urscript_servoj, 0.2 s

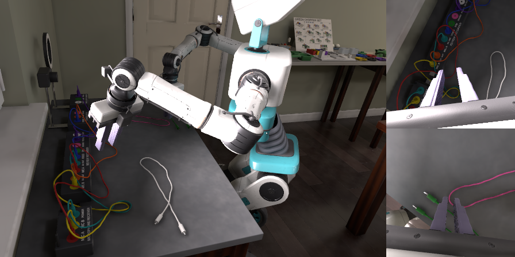R joints 103 6 -105 91 -78 76 12, 416 30 776, 1 -1 -100, 94 -35 1, 15. L joints 107 94 -84 87 -79 92 -30, 415 562 921, 38 -18 -91, -42 -91 0, 30. Torso joints 213. Base. Camera 22 1183 1370, 20 -86 -47, -96 -27 9
servoj([1.7954, 0.1070, -1.8376, 1.5929, -1.3529, 1.3346, 0.2163]) # right
rq_move(226) # right
servoj([1.8741, 1.6458, -1.4680, 1.5230, -1.3852, 1.6026, -0.5199]) # left
rq_move(195) # left
set_torso([0.213])
set_base([0.000, 0.000, 0.0000])

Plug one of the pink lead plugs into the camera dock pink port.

servoj([1.7814, 0.1075, -1.8496, 1.5983, -1.3678, 1.3198, 0.2225]) # right
servoj([1.8756, 1.6478, -1.4658, 1.5256, -1.3857, 1.6047, -0.5178]) # left
set_base([0.000, 0.000, 0.0001])
